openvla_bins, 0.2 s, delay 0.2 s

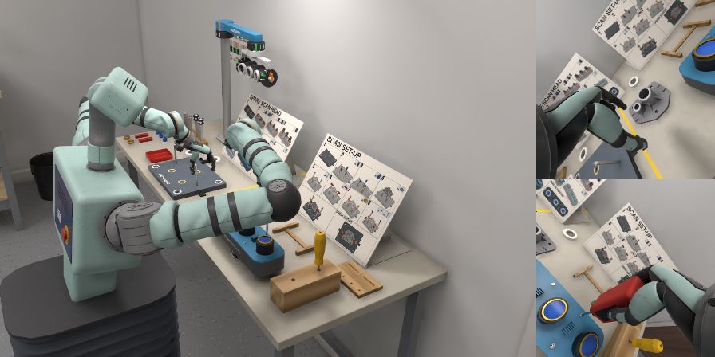R 2 18 1468, -3 90 43, 81 -23 54, 35, tips 14 14 105, 18 62 105, 3 62 105. L -224 -31 1758, -2 89 46, -91 18 -38, 40, tips 13 -3 105, 13 -75 105, 6 -37 62. Base. Camera 1746, 1 -89 -46

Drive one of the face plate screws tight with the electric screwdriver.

128 128 128 128 129 128 65 128 128 128 128 128 128 128 128 128 128 128 128 128 128 128 126 128 128 128 128 128 128 128 128 128 128 128 128
